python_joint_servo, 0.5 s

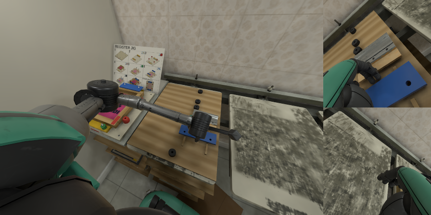R joints 11 42 17 127 43 -94 14, 443 -333 955, 2 -2 -100, 100 -1 2, 96, tips 15 -12 123, 21 106 124, 4 106 125, -13 107 122, -28 104 102. L joints 78 38 -94 121 32 -88 94, 435 77 830, 0 0 -100, -99 -13 0, 59, tips 15 -10 125, 24 -84 125, 6 -84 126, -10 -40 66, -22 -40 59. Torso joints 230. Base. Head 30 38. Camera 119 71 1286, 60 38 -71, 50 -87 -5
right.servo_j([0.192, 0.728, 0.296, 2.214, 0.756, -1.633, 0.239])
right.gripper.move(0.096)
right.move_thumb(0.015, -0.012, 0.123)
right.move_index(0.021, 0.106, 0.124)
right.move_middle(0.004, 0.106, 0.125)
right.move_ring(-0.013, 0.107, 0.122)
right.move_little(-0.028, 0.104, 0.102)
left.servo_j([1.370, 0.659, -1.640, 2.109, 0.555, -1.539, 1.647])
left.gripper.move(0.059)
left.move_thumb(0.015, -0.010, 0.125)
left.move_index(0.024, -0.084, 0.125)
left.move_middle(0.006, -0.084, 0.126)
left.move_ring(-0.010, -0.040, 0.066)
left.move_little(-0.022, -0.040, 0.059)
torso.move(0.230)
base.move(0.000, 0.000, 0.000)
head.move(0.524, 0.663)

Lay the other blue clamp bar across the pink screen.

left.servo_j([1.363, 0.655, -1.644, 2.102, 0.546, -1.532, 1.649])
left.gripper.move(0.051)
left.move_thumb(0.015, -0.014, 0.125)
left.move_index(0.024, -0.079, 0.125)
left.move_middle(0.006, -0.079, 0.126)
head.move(0.525, 0.663)
